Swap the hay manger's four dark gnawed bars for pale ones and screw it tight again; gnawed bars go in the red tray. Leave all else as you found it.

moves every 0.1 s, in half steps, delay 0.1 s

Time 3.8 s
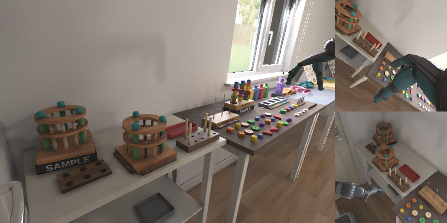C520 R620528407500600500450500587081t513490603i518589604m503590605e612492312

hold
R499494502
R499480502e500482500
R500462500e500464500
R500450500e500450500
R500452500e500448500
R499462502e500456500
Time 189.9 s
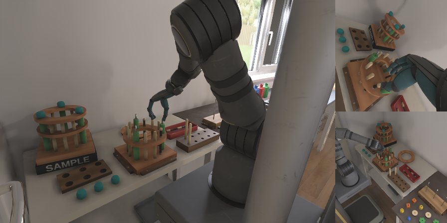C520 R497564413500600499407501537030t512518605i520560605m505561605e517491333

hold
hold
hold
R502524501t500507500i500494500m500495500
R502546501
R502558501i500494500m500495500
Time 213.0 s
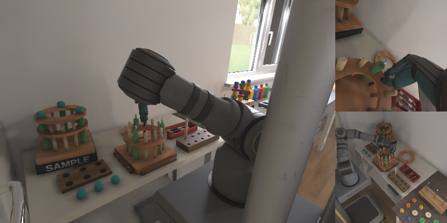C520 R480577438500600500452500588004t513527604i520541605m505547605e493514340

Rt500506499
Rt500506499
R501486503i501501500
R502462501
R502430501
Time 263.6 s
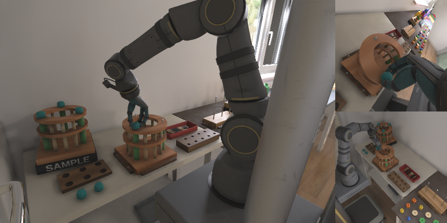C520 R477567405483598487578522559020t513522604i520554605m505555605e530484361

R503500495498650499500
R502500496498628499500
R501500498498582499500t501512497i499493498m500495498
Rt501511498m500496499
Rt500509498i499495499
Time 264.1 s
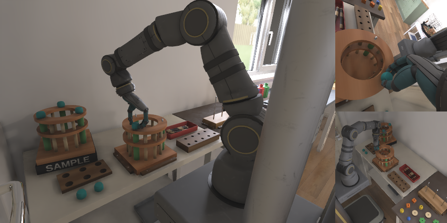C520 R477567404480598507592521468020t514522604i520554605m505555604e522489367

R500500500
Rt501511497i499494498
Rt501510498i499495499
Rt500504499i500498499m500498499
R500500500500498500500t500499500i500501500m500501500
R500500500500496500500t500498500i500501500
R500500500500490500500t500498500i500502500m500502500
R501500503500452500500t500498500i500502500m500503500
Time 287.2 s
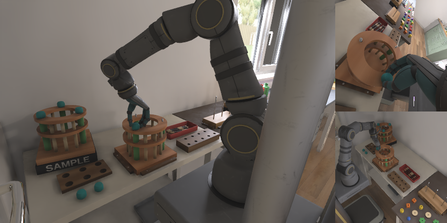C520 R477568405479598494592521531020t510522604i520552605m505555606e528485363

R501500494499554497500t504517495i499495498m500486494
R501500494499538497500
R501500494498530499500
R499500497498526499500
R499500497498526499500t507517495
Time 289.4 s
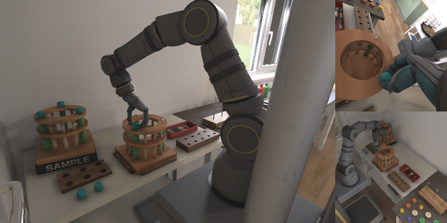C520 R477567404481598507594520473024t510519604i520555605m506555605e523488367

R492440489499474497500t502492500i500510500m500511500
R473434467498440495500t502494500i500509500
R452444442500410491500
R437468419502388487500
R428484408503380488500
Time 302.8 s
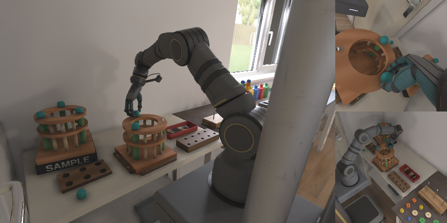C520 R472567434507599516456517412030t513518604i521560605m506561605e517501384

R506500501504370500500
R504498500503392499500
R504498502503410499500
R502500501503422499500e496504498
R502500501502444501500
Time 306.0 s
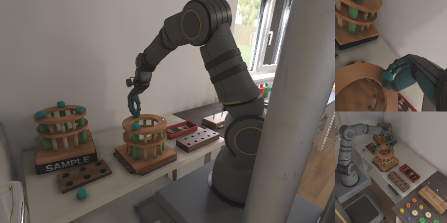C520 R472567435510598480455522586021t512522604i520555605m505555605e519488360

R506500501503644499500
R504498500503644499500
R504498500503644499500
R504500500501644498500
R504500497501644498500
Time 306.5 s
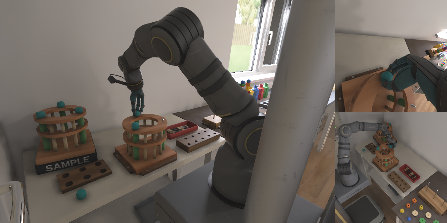C520 R472567435490598481544522587021t512522604i520555605m505555605e505498353

R504500497501644498500
R504500497501644498500
R502500496499644497500
R502500496498644499500
R502500496498642499500
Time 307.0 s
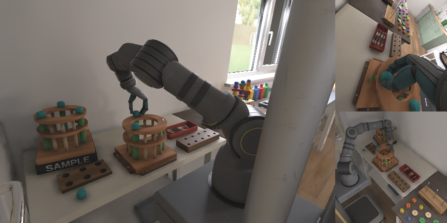C520 R472567434479598502598521495021t512522604i520555605m505555605e495514366

R501500498498606499500
R503500499498560499500t504513496m500494497
hold
hold
hold
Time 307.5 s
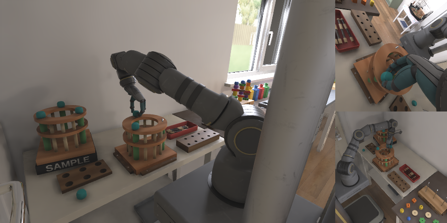C520 R472568434483598512579521443021t512521604i520555605m505554605e496517373

Rt504512497i499494498m500496498
Rt501505499i499498499m500498499
Rt500499500i500501500m500501500
R503498504500496500500t500499500i500501500
R501498503500492500500t500499500i500502500m500502500
R501498503500458500500t501498500i500503500m500503500e492498479
R503500504500414500500t501497500i500503500m500503500
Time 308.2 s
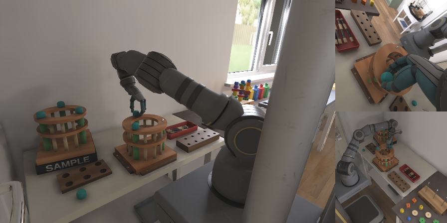C520 R472567434483598512580521444024t512519604i520556605m505556605e496517373

R502500505500378500500t501498500m500503500
R502498505500362500500m500501500
R502498505500358500500i500501500m500502500
R500498504501356498500t500501500i500501500e523444429
R498500504501356498500i500501500
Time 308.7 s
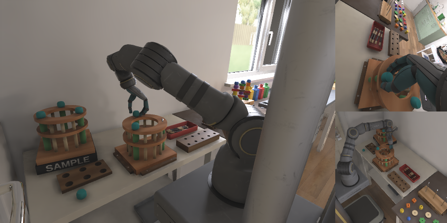C520 R472567435479598496596522518030t513517604i520559605m505559605e496511361

R496500503501356498500
R496500503501356498500
R496500503500356500500
R496500503500356500500
R496498500500356500500
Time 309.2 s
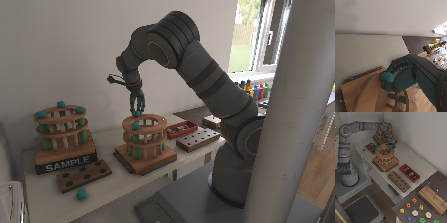C520 R472568435493598480532522592030t513518604i520560605m505561605e507496353

R496498500502356501500
R496496500502356501500
R497496501502356501500
R498496499501356503500
R499496497499356502500e512512559
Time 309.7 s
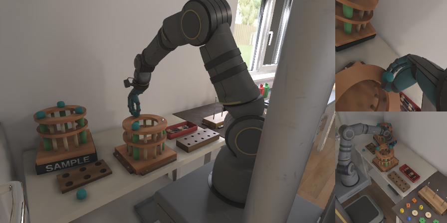C520 R472568434515598484435522573030t513518604i520560605m505561605e523487364

R499498497499356502500
R497500496497356501500
R500500496497356501500
R504500497497356501500
R505500498499356502500
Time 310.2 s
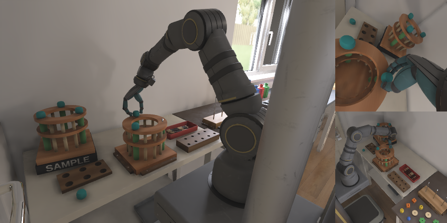C520 R472567434521598505405522480030t513518604i520560605m505561605e524492376

R505500498499356502500
R505500498500356500500
R507500499498356499500
R506500501498356499500e463550522
R506500501498358499500
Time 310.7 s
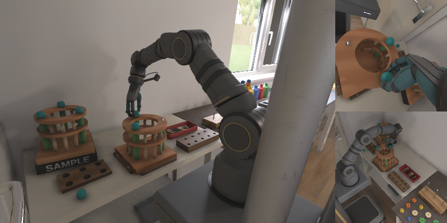C520 R472567434506598521471522407030t513518604i520560605m505561605e519502387

R505500503500360500500
R504498502500396500500
R502498501500440500500
hold
hold
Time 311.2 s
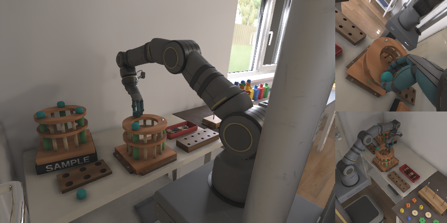C520 R472567434488598517554521418030t513518604i520560605m505561605e513507388

hold
Rt500501500i500499500m500499500
Rt500505500i500496500m500495500
R502500501500502500500
R502500501500504500500i500496500m500495500
R502500501500510500500t500499500i500496500m500495500
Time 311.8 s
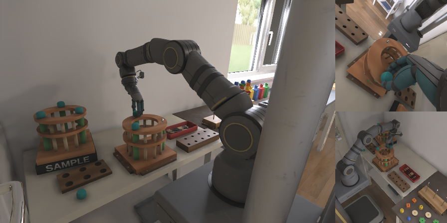C520 R472567434488598517554521418024t513520605i520557605m505557605e513507388

R500500500500544500500i500498500m500501500
R498500499500588500500t500506499m500498499
R496500500500622500500t501512497i499498499m500496498
R496498500500638500500t501515496i499495498m499493497
R496498500499642502500i499494498e528458478
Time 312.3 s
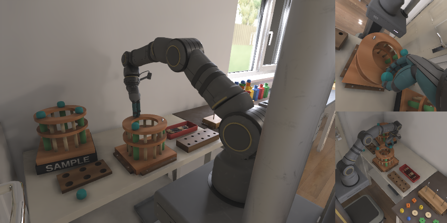C520 R472568434499598522508522403022t512521604i520556605m506556605e515506389

R497498501499644502500t503513497i499493498
R496498503499644502500m500494498
R496498503499644502500
R498498504499644502500
R498498504500644500500
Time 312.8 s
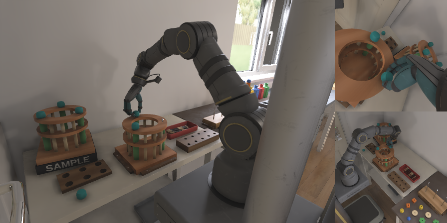C520 R472568434518598512419521445021t512522604i520555605m505555605e521497382

R500498504500644500500
R500498504500644500500
R502498505502642501500
R502500505502642501500e489482435
R503500504502642501500
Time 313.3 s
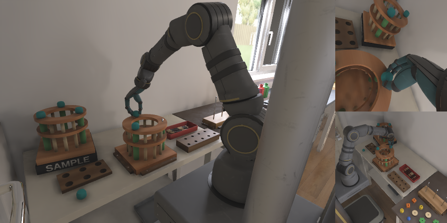C520 R472568435518598488418522552021t512522604i520556605m505555605e525487367

R505500504502644501500
R505500503502644501500
R505500503503644499500e422540441
R505498503503642499500
R506498501502644496500
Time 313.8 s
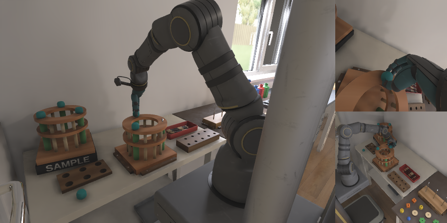C520 R472568435498598478504522597021t512522604i520555605m505555605e513492355

R504498500502644496500
R504498500501644498500
R505498498501644498500
R505498498501644498500
R504500497499644497500
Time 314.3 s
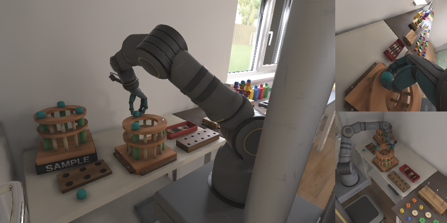C520 R472568435481598489582522553021t512522604i520555605m505555605e500504355

R504500497499644497500
R502500496498642499500
R502500496498640499500
R502498496498606499500
R503498499498560499500
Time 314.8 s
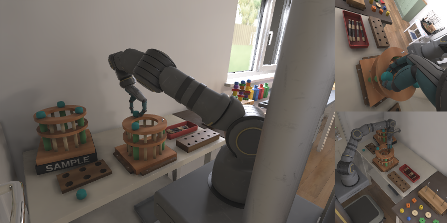C520 R472568434482598511584521450021t511522604i520555605m505555605e496517372

hold
hold
Rt504513496
hold
Rt503508498i499496499m500497499
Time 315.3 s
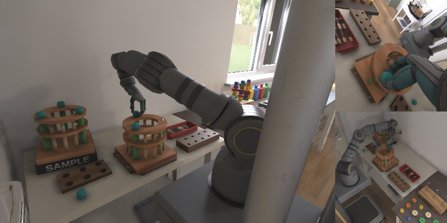C520 R472568434483598513579521442021t512522604i520555605m505555605e496517373

Rt500501500i500499500m500499500
R502498501500496500500t500499500i500501500m500501500
Rt500499500i500502500m500502500e495506496
R502500501500478500500t500499500i500503500m500503500
R503500504500436500500t500498500i500503500m500503500
R503500504500394500500i500502500
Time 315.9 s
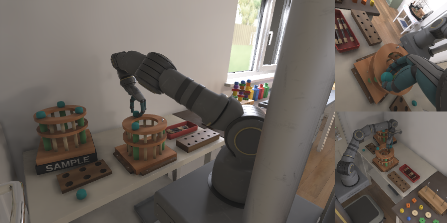C520 R472568434483598512581521445025t511520604i520557605m505557605e496518373

R502498505500368500500
R502498505500358500500t501499500i500501500m500501500
R500498504501356498500m500501500e517446426
R500498504501354498500i500501500
R498498504501356498500t501500500
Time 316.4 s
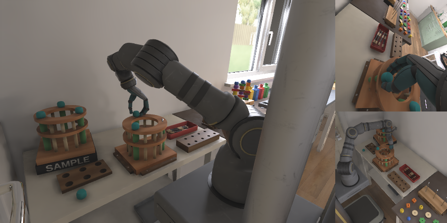C520 R472568435479598494594522528029t512518604i520560605m505560605e497509360

R498500504501356498500
R496500503501356498500
R495500502500356500500
R495500502500356500500
R496498500502356501500
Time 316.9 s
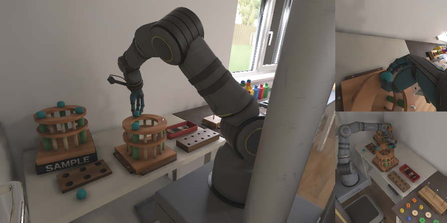C520 R472568435496598479522522595029t512518604i520560605m505560605e509495354

R496498500502356501500
R496496498502356501500
R498496499500356500500
R498496499499356502500e521506559
R498498499499356502500
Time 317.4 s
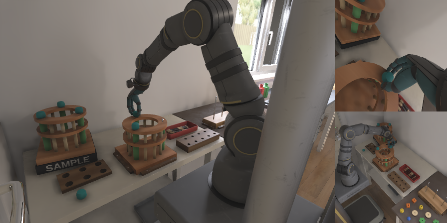C520 R472568434517598486428522566029t512518604i520560605m505560605e525487365

R499500497498356504500
R500500496499356502500
R502500496497356501500
R504500497497356501500
R505500498497356501500
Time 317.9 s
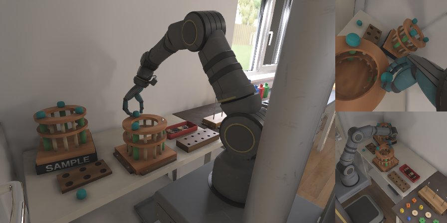C520 R472567434520598509411522460029t512518604i520560605m505560605e523494381

R505500498499356502500
R507500499500356500500e463554536
R507500499500356500500
R506500501500358500500
R504500500498358499500
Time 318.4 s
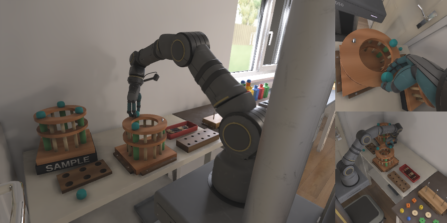C520 R472568434504598521481521404029t512518604i520560605m505560605e517503388

R504498502498376499500
R504498502499418497500
R502498501500460500500
hold
hold
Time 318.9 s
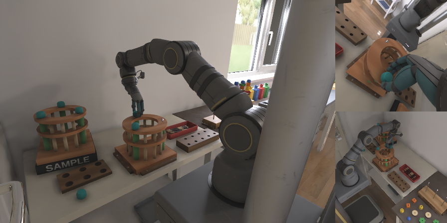C520 R472567434489598517554521419029t512518604i520560605m505560605e513508388

hold
Rt500501500i500499500m500499500
R502500501500502500500t500505500i500496500m500495500
hold
R502500501500504500500i500496500m500495500
R502500501500510500500t500499500i500496500m500498500
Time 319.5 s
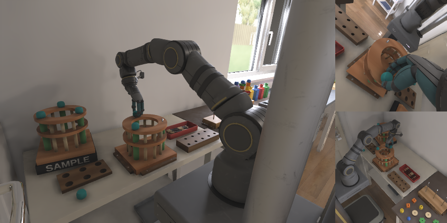C520 R472568434488598517554521418023t512521604i520556605m505556605e513508388

R500500500500544500500i500496500m500501500
R497500501500588500500t501501500i500501500m500499500
R496500500500622500500t501508499i499499500m500496499
R494500499500638500500t501512498i499497499m500494498
R496498500500642500500t501512497i499494498m500494498e528456478
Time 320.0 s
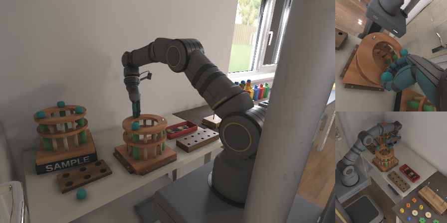C520 R472568434501598521497521402022t512521604i520556605m505556605e517505389

R496498503499644502500t502512497i499494498m500494498
R496498503499644502500t503514496i499494498
R498498504499644502500m500494498
R498498504500644500500t503513497
R498498504500642500500
